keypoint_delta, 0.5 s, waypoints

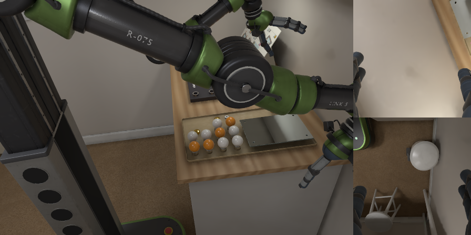R 329 581 444, 0 100 0, 99 0 13, 126, tips 0 -75 146, 12 74 147, -12 74 147. L 337 407 915, 75 63 -22, -49 74 47, 126, tips 0 75 145, 12 -74 147, -12 -74 147. Base. Camera 1594, -7 61 79, 99 12 0

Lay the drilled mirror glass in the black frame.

R501629500 L500629501 B500500500
